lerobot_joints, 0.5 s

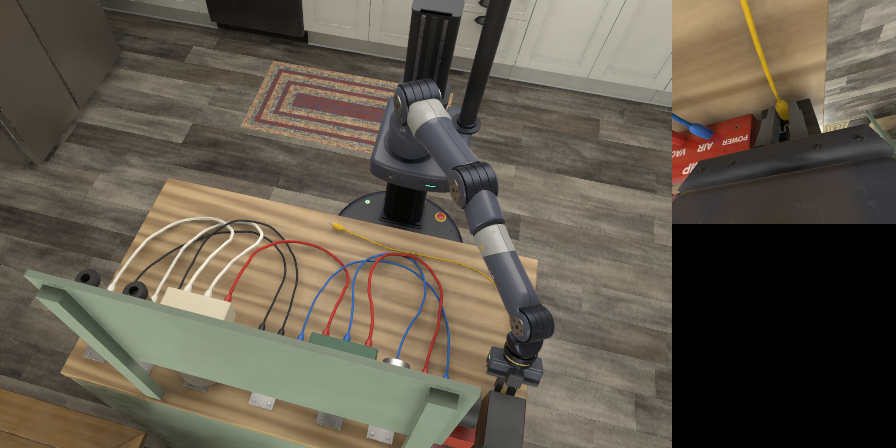R joints -30 83 10 -14 66 33, 754 345 34, 42 -1 -91, 0 100 -1, 16. Torso joints 578. Base. Camera 1177 76 1288, -52 -15 -84, -26 97 -1
{"j1.pos": -30.0, "j2.pos": 83.2, "j3.pos": 9.9, "j4.pos": -13.7, "j5.pos": 65.9, "j6.pos": 33.4, "grip.pos": 14, "t1.pos": 577.6, "forward.pos": 0.0, "left.pos": 0.0, "turn_left.pos": 0.0}

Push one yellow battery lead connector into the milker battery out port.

{"j1.pos": -30.0, "j2.pos": 83.3, "j3.pos": 9.7, "j4.pos": -13.8, "j5.pos": 66.1, "j6.pos": 33.3, "grip.pos": 28, "t1.pos": 577.6, "forward.pos": -0.2, "left.pos": -0.3, "turn_left.pos": 0.0}
